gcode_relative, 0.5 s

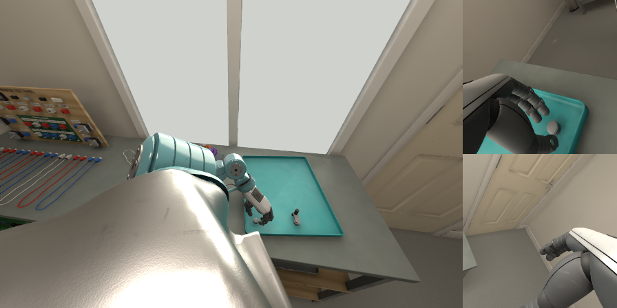R 459 -111 506, 0 0 -100, 100 0 0, 96, tips 15 -12 123, 21 106 124, 4 106 125. L 264 303 36, 0 0 -100, -64 77 0, 29, tips 15 -24 124, 24 -68 125, 7 -69 126. Base. Head 71 42. Camera 93 79 578, 24 71 -66, 95 -32 0

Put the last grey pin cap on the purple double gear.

T2 G91 G1 X-0.7 Y-2.0 Z-9.4 A0.0 B0.0 C0.0 S29.4
